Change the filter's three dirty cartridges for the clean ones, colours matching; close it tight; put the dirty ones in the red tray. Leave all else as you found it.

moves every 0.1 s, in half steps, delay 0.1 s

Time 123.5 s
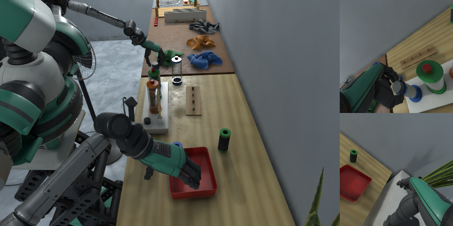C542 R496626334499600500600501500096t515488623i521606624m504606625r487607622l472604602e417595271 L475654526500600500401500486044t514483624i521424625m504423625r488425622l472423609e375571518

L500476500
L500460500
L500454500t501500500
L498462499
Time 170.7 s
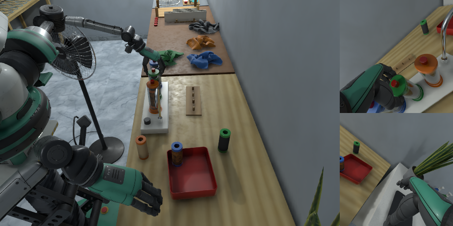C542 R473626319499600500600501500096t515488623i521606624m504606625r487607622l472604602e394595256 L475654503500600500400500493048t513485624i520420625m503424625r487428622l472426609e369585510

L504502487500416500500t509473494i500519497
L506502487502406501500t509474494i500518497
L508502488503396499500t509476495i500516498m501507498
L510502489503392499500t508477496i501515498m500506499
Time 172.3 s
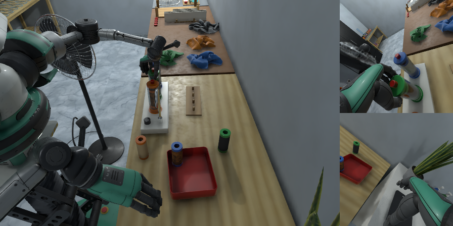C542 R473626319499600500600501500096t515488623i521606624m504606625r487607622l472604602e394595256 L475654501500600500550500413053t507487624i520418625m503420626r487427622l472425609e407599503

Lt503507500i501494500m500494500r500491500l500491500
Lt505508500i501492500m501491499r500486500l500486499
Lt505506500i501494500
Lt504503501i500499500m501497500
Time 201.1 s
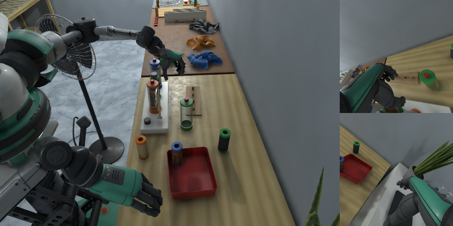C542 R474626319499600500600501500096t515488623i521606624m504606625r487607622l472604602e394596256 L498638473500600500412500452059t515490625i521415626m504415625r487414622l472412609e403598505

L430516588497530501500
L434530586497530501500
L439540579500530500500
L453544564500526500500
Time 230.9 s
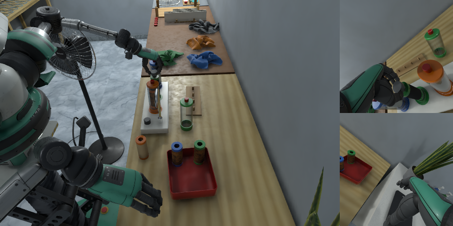C542 R474626319499600500600501500096t515488623i521606624m504606625r487607622l472604602e394596256 L475651502506599509401507487027t515475624i521432625m503433626r488438622l472436609e367588510

L500504500490500506500
L499504497
L498504499
hold
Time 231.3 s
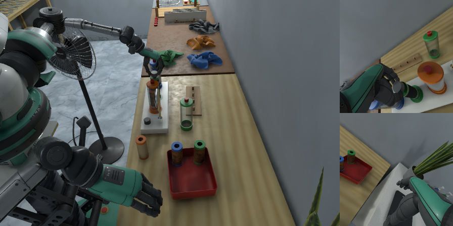C542 R474626319499600500600501500096t515488623i521606624m504606625r487607622l472604602e394596256 L475652501500600500401500487027t515474624i521432625m503432626r488438622l472436609e369588510

hold
L500502500
L500506500
L500512500t500494499i500504499m501502499
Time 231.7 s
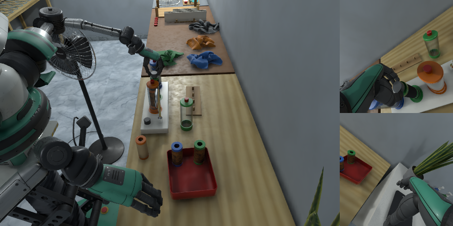C542 R474626319499600500600501500096t515488623i521606624m504606625r487607622l472604602e394596256 L475653502500600500401500487027t515474624i521432625m503432626r488438622l472436609e369588510

Lt500498500i500501500m500501500
L500504500500498500500t500501500i500499500m500499500r500499500l500499500
Lt500501500i500498500m500498500r500498500l500498500
Lt500502500i500498500m500498500r500497500l500497500
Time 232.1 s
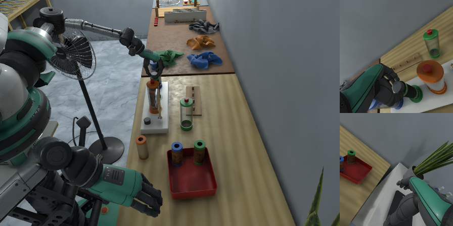C542 R474626319499600500600501500096t515488623i521606624m504606625r487607622l472604602e394596256 L475654502500600500401500486029t515476624i521431626m504432626r488437622l472435609e369588510

Lt500502500i500497500m500497500r500497500l500497500
Lt500505500i500495500m500494500r500493500l500493500
Lt500507500i500492500m500492500r500487500l500486500
Li500494500l500488500
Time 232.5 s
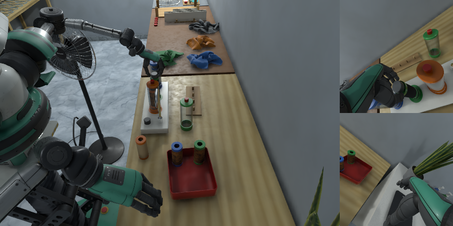C542 R474626319499600500600501500096t515488623i521606624m504606625r487607622l472604602e394596256 L475655502500600500401500486037t515479624i521427626m504427626r488431622l472430609e369589510

Lt500504500
L500492500t500501500l500499500
L501466498500498500500t500506500i500495500m500495500r500494500l500495500
L506440492500492500500t500511500i500489500m500489500r500489500l501492500
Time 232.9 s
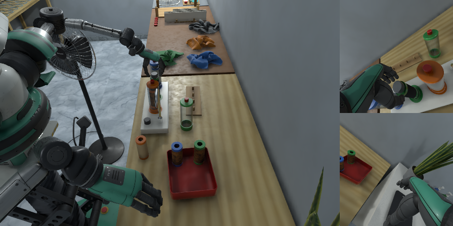C542 R474626319499600500600501500096t515488623i521606624m504606625r487607622l472604602e394596256 L475653501500600500401500486047t515484624i521422626m504422626r488422622l472420609e369588510

L524428469500484500500t500514500i500486500m500486500r500486500l501490499
L543432443500476500500
L559450424500470500500l500495498
L569470413500470500500l499496499
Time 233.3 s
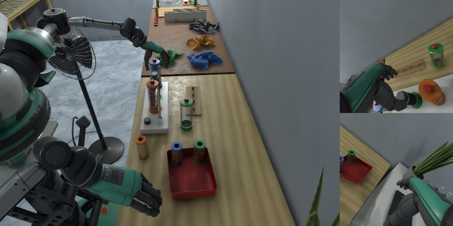C542 R473626319499600500600501500096t515488623i521606624m504606625r487607622l472604602e394596256 L481639493500600500404500472074t515498625i521408626m504408626r488408622l473409609e374590510

L571488408502470501500
L570500410502470501500l500499500e620532472
L569512409501470498500e618526459
L568520411501470498500
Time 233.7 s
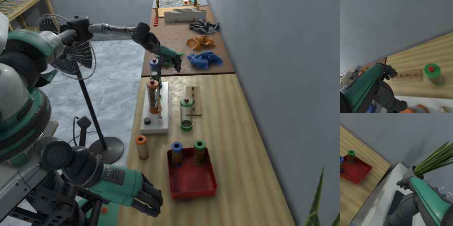C542 R474626319499600500600501500096t515488623i521606624m504606625r487607622l472604602e394596256 L496638475500600500412500452076t515499624i521408626m504408626r488407622l472406607e398597507

L564536413500470500500
L561544421500472500500
L548548434501476498500
L534544452501480498500
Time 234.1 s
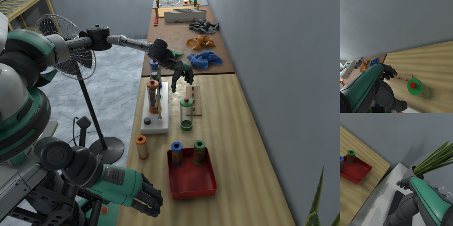C542 R474626319499600500600501500096t515488623i521606624m504606625r487607622l472604602e394596256 L510645457499600499425499434076t515499624i521408626m504408626r488407622l473406608e421603494

L517528475
hold
hold
L499498502500500500500
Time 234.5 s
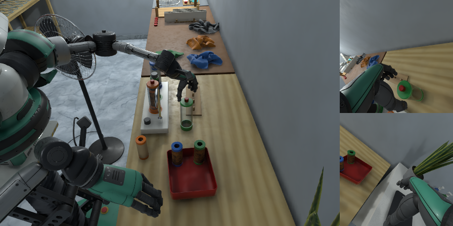C542 R474626319499600500600501500096t515488623i521606624m504606625r487607622l472604602e394596256 L513650452500600500429500429076t515499624i521408626m504408626r488407622l473406608e427607487

hold
hold
L500520500
L500540500
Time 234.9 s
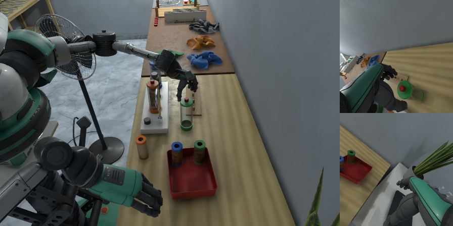C542 R474626319499600500600501500096t515488623i521606624m504606625r487607622l472604602e394596256 L513650452500600500429500429076t515499624i521408626m504408626r488407622l473406608e428607487

L500552500e498512499
L500550500t500498500i500502500m500502500r500502500l500502501e499510497
L500546500t500495500i500504500m500505500r500504500l500504502
L500540500i500504500l500504501
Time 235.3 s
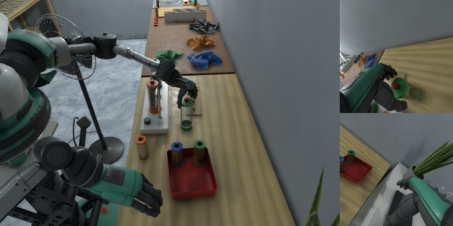C542 R474626319499600500600501500096t515488623i521606624m504606625r487607622l472604602e394596256 L513661452500600500429500429074t515498624i521408626m504408626r488408622l473407608e427609487

L498526499t500496500i500504500m500504500r500504500l500503501
Lt500494500
Lt501481499i500509500m500505499
Lt500497500i500503500m500504500r500503500l500503500
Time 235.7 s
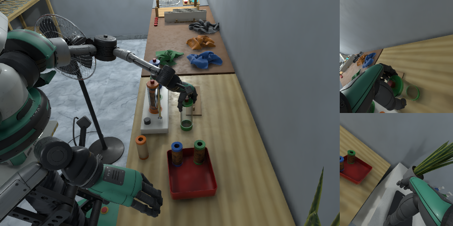C542 R474626319499600500600501500096t515488623i521606624m504606625r487607622l472604602e394595256 L513665452500600500429500429063t515491624i521413626m504413626r488413622l472411609e427611486

Li500507500m500508500r500509500l500509500
Li500499500m500505500r500511500l500510500
Lm500505500r500505500l500504500
Lt501489499i500505499m500503499r500504500l500503500
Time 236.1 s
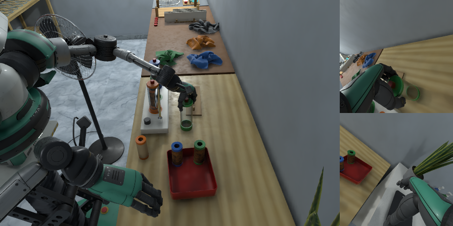C542 R474626319499600500600501500096t515488623i521606624m504606625r487607622l472604602e394595256 L513665452500600500429500429056t515490624i521417626m504420625r488422622l473420609e427611486

Lt503463492i500521497m501509498
Lt506444477i499533492m501516495
Lt506441471i499535490m501520494
Li498537489m501524493r500502499l500501500
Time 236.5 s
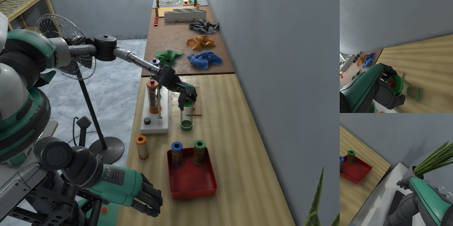C542 R474626319499600500600501500096t515488623i521606624m504606625r487607622l472604602e394595256 L513665452500600500429500429049t516483624i522419625m503419625r488424622l473422609e427611486

Lt505447476i499536490m501524494r500504499l500504500
Lt504453481i499532492m501519495
Lt503460486i499527494m502517496
Lt502467490i498523496m501514497
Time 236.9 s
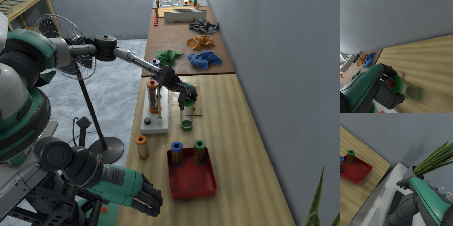C542 R474626319499600500600501500096t515488623i521606624m504606625r487607622l472604602e394595256 L513665452500600500429500429049t516483624i522419625m503419626r488427621l473426609e427611486

L500494500t500475494i499518497m501512498
L500472500t499483497i499514498m501510498
L499442502500498500500t499492499i499509499m501507499
L494418508500494500500t499493499
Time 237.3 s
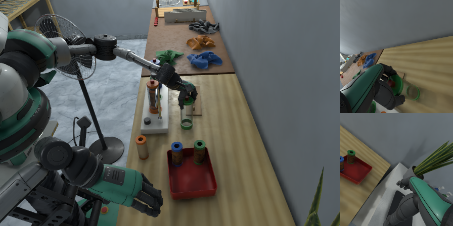C542 R474626319499600500600501500096t515488623i521606624m504606625r487607622l472604602e394595256 L513660452500600500430500429051t515486624i522420625m503420626r488428621l473426609e427609486

L489402514500490500500t500486498i499510499m501509498
L483398525500488500500t501474495i499514498m501511497e495460515
L474400534500486500500t503459488i499521496m501514496e488462521
L467406546500486500500t504452483i499526494m501516495e482464524
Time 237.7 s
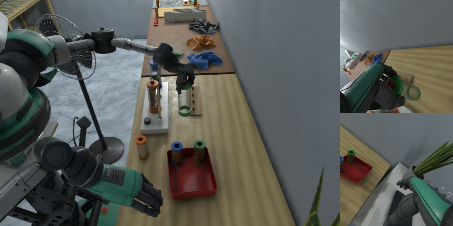C542 R474626319499600500600501500096t515488623i521606624m504606625r487607622l472604602e394595256 L511642456500600500435500424051t515487624i521421625m504421625r488428621l473426609e427604489

L461414552501486503500t504454484e473466529
L458418560501486503500t504456486m501517496e468470529
L453422564500486500500t504460488i498524495m501516496
L452430568500486500500t503466491i498520496m501513497
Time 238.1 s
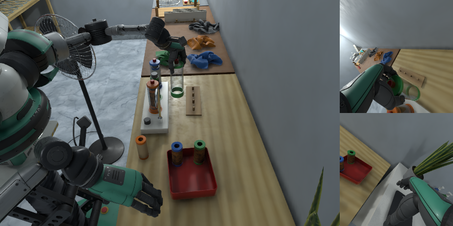C542 R474626319499600500600501500096t515488623i521606624m504606625r487607622l472604602e394596256 L502624468500600500443500418049t515485624i522421625m504421625r488428621l473426609e421597494

L448436570500486500500t502474495i498516498m501511498
L445444576501486503500t501480497i499513499m501509499
L442452579501486503500t501483498i499511499m501508499
L440460582500486500500t501485498i499510499m501509498
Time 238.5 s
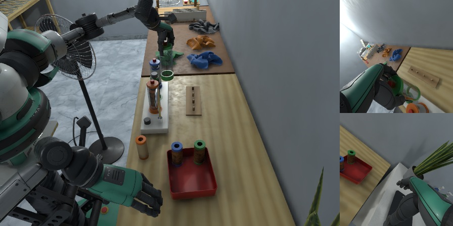C542 R474626319499600500600501500096t515488623i521606624m504606625r487607622l472604602e394595256 L491611483500600500452500412051t515486624i521421626m504421626r488428621l473426609e411593501

L439470584500486500500t501481497i499511498
L438490586500488500500t502473494i499515497m501511497
L440508582500488500500t503463490i499520496m501514496
L449522569501488503500t503461489i499521496
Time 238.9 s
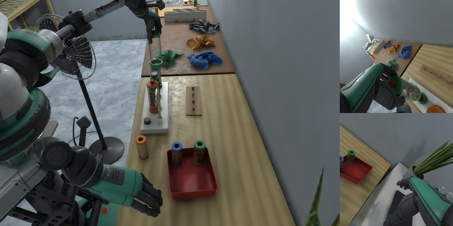C542 R474626319499600500600501500096t515488623i521606624m504606625r487607622l472604602e394595256 L476607503501600500462500408050t515486624i521421625m504421626r488428621l473426609e392591508

L462530551501490503500t503461489i499522496m501515496
L481522526t503462489
L494506508t503465491i498520496m501514496
L498498499t502470493i498518497m501512497
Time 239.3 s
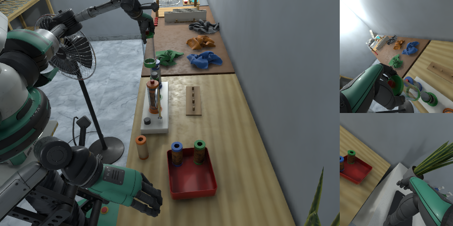C542 R474626319499600500600501500096t515488623i521606624m504606625r487607622l472604602e394595256 L471612510500600500466500406050t515485624i522421626m504421626r488428621l473426609e385591510

Lt502474495i498516498m501510498
L502500496t501478496i499514498m501509498
L511506483t501480496i499513498m501510497
L520512468t501480497i499512498m501510498
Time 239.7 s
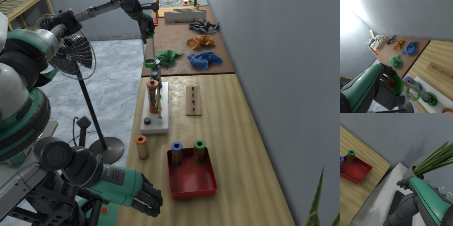C542 R473626319499600500600501500096t515488623i521606624m504606625r487607622l472604602e394595256 L472612509500600500466500406050t515486624i521420626m504421626r488428621l473426609e386591510

L523516462t501476496i499514498m501511498
L522520464t502467492i499518497m501513497
L514526476t503463490i499520496m501514496
L506530487
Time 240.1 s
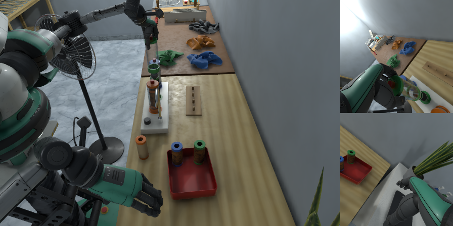C542 R474626319499600500600501500096t515488623i521606624m504606625r487607622l472604602e394595256 L476616502499600500466500406050t515486624i521421625m504421626r488428621l473426609e391592509

L502532496t502465491
L500534500t502466491i498519496
L498536499t502469493i498518497m501513497
L498542499t501472494i499516497m501512497
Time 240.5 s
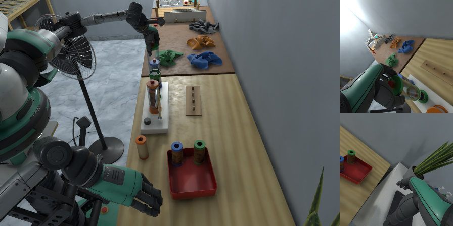C542 R474626319499600500600501500096t515488623i521606624m504606625r487607622l472604602e394595256 L476623501499600500466500406050t516486624i521421625m504421626r488428621l473426609e391593509

L497556501t501474495i499515498m501511498
L497568501t501476495i499514498
L497576501t500477496i499513498m501510498
L498576499t500478496
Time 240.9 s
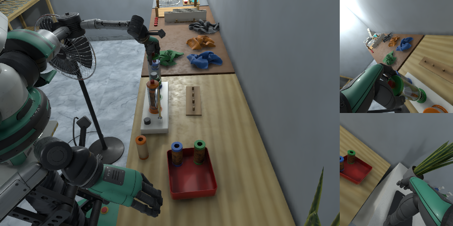C542 R474626319499600500600501500096t515488623i521606624m504606625r487607622l472604602e394595256 L476636501499600500466500406050t516486624i521421626m503421626r488428621l473426609e389594509

L498572499t501475495i499515498m501511497
L496566498t501471494i499516497m501512497
L498552499t502469493i499518497m501513497
L498536499t502467492
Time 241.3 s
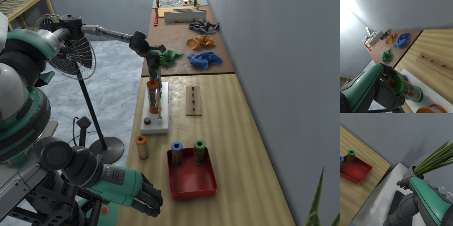C542 R474626319499600500600501500096t515488623i521606624m504606625r487607622l472604602e394595256 L476651501499600500466500406050t515486624i521421625m503421626r488428621l473426609e388596509

L500518500m501513496
hold
hold
L498510504
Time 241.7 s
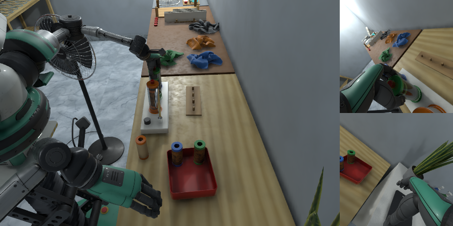C542 R473626318499600500600501500096t515488623i521606624m504606625r487607622l472604602e394595256 L476654501500600500466500406050t515486624i522421626m503421625r488428621l473426609e388597509

Lt503468493r500503500
Lt504469493
L500502500500506500500
L497502501498518499500t504471494i499517497m502513497r500503499
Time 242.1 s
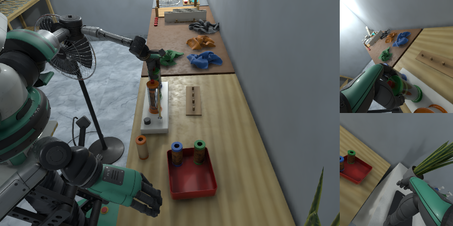C542 R473626319499600500600501500096t515488623i521606624m504606625r487607622l472604602e394595256 L476654501500600500466500406050t514486624i521421626m503421625r487429621l473426609e388597509

L497502501498544499500
L497504501497578501500t502472494i499516497r500502500
Re499500502 L498504499499598502500t501472494m501512498r500501500e425472504
L498504499499604502500
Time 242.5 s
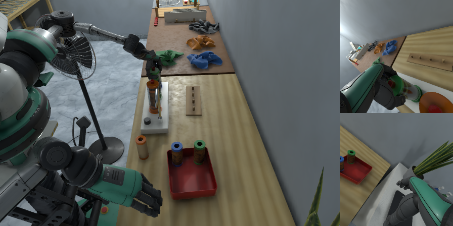C542 R473626319499600500600501500096t515488623i521606624m504606625r487607622l472604602e394595256 L475654502500600500431500427050t517486624i521421625m504421625r487430621l473426609e380592510

L498504499497600501500t500470493i498517497r500499500
L498504499497590501500
L498504499498582499500
L500504500498580499500m501512497r500502500
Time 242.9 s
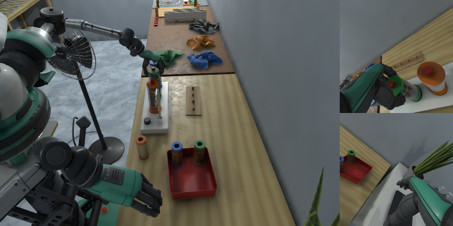C542 R473626319499600500600501500096t515488623i521606624m504606625r487607622l472604602e394595256 L475654501499600500401499487050t516486624i521421625m504421625r487430621l473426609e370589510

L499504502497578501500
L501504503497580501500
L502502501497588501500t499471493r500499500
L502502501500598500500
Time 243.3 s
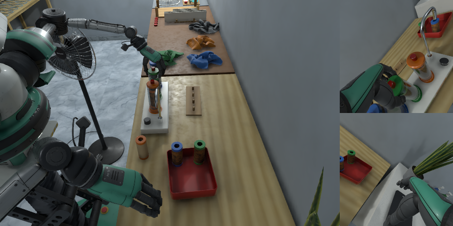C542 R473626319499600500600501500096t515488623i521606624m504606625r487607622l472604602e394595256 L475654501500600500414500550050t517486624i521421625m503422625r487431621l473426609e374591510

L502502501498606499500
L502502501497610501500t498470493r500501500
L504500502499610502500
L504500502500610500500
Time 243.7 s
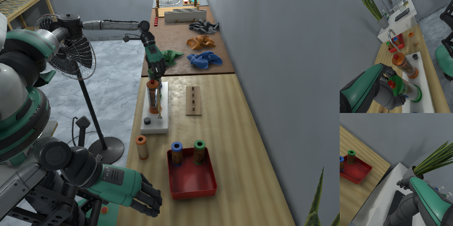C542 R473626319499600500600501500096t515488623i521606624m504606625r487607622l472604602e394595256 L475654502500600500464500593050t516486624i521421625m503422625r487430621l473426609e387595510

L504500500498612499500e607516463
L504500500499612502500t498471494i499516498r500499500
L504498500499584502500t499486498i500508499m501505499r500499500
L505498498499542502500t500501500i500501500m500501500r500501500
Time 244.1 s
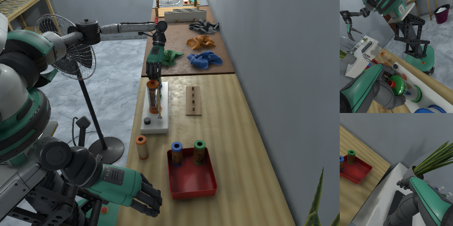C542 R473626319499600500600501500096t515488623i521606624m504606625r487607622l472604602e394596256 L475655502500600500540500592050t517486624i521421625m503422625r487430621l473426609e408599503

L504498497500514500500i500499500m500499500r500499500l500499500
Lt499502500i499499500m500499500r500498500l500498500
Lt499502500i499498500m500498500r500497500l500497500
Lt499503500i499497500m500497500r500496500l500496500
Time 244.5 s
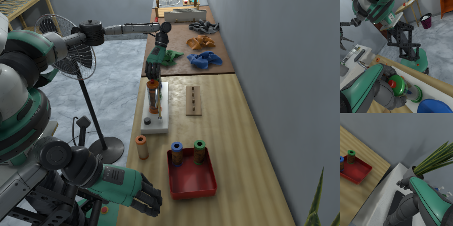C542 R473626319499600500600501500096t515488623i521606624m504606625r487607622l472604602e394596256 L475655501500600500549500587055t517489624i521418625m503420625r487429621l472425609e412600500

Lt499508500i500491500m500491500r500486500l500486500
Lt498506500i500493500m500493500r500484500l501489500
Li501497500
L499500502500484500500t499500500l500497499
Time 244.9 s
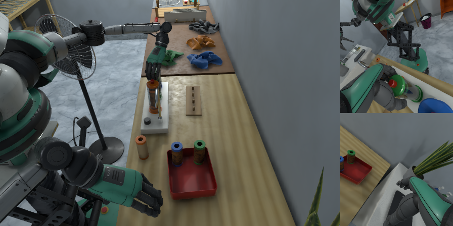C542 R474626319499600500600501500096t515488623i521606624m504606625r487607622l472604602e394596256 L475655501500600500549500587069t516495625i521410625m503412625r487414622l473412610e412600500

L500502500500440500500m501500500
L497502501503404499500
L497498501501388498500
L498496499499386497500
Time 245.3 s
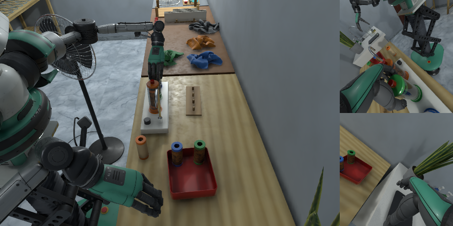C542 R474626319499600500600501500096t515488623i521606624m504606625r487607622l472604602e394596256 L475655502499600501503499600068t515495624i521411625m504412625r487411621l473410609e404600505

L498498499499384497500
L499498497501388498500
L499498497501396498500
L499498497501402498500
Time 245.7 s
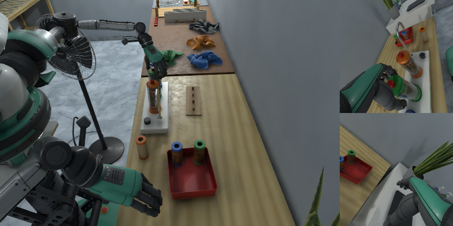C542 R474626319499600500600501500096t515488623i521606624m504606625r487607622l472604602e394596256 L475655502499600501423499564068t515495625i521411626m504412625r487411621l472410609e378592510

L500500500499410497500e449482500
L500500500499418497500
L501498498501420498500
L499498497500420500500
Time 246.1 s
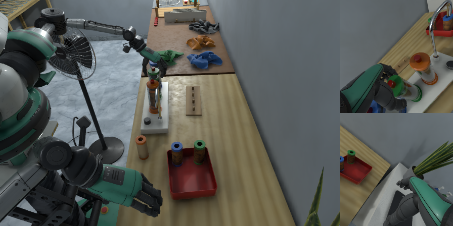C542 R474626319499600500600501500096t515488623i521606624m504606625r487607622l472604602e394596256 L475655502499600500401499515068t515495625i521411626m504412625r487411621l472410609e370589510

L501498498501420498500
L502500501502414501500
L504498502503402499500
L502498501503390499500
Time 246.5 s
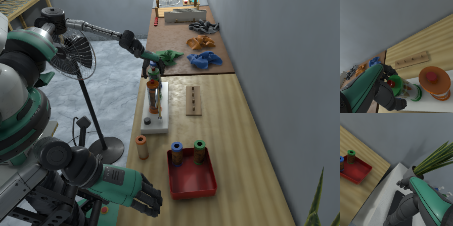C542 R473626319499600500600501500096t515488623i521606624m504606625r487607622l472604602e394596256 L475655501499600500410499455068t515495625i521411626m504412625r487411621l472410609e371589510

L502498501503386499500
L502498501502386501500t500496500i500504500m500504500r500504500l500503500
L502500501502386501500t500495500i500505500m500505500r500505500l500504500
L500500500502392501500m500505500r500505500l500503500e596532476
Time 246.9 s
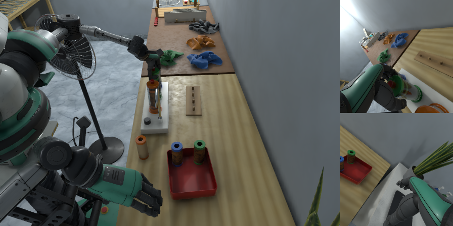C542 R474626319499600500600501500096t515488623i521606624m504606625r487607622l472604602e394596256 L475654502501600500471500404064t515493625i521414626m504414625r487413621l473413610e386596510

L499500497501410503500t500496500i500505500m500505500r500505500l499500499
L498498499501428503500t500496500i500505500m500504500r500504500l499498498
L496502498499436502500t500496500l499497498e550508480
L499500497499452502500t500496500m500501500r500505500l500502498e538488485
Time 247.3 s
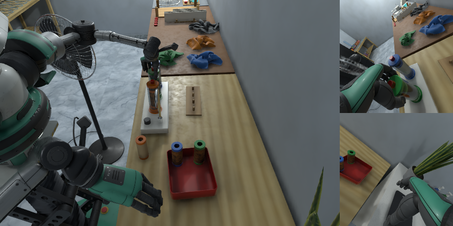C542 R474626319499600500600501500096t515488623i521606624m504606625r487607622l472604602e394596256 L475655502500600500533500406054t515488625i522419626m504419625r487419621l473416610e402601505

L501498498t501481497i499510499m500505499l500505499
L500498500500494500500t503467492i499518497m500509498
Lt503467492i499519497m500510498
Lt506453483i499528494m500515496
